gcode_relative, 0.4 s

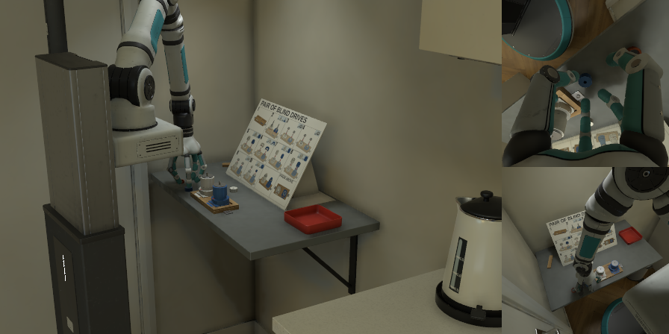R 365 252 43, 1 -5 -100, 99 -12 1, 44, tips 0 -29 147, 58 -19 147, 18 25 147, -18 25 147, -57 -19 146. Base. Camera -678 -1673 792, 53 79 -31, 83 -56 -1

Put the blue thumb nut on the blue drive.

G91 G1 X0.7 Y0.3 Z-10.3 A0.0 B0.0 C0.0 S42.7
M100 (index) -13.5 3.9 0.0
M100 (little) 12.8 4.7 0.0
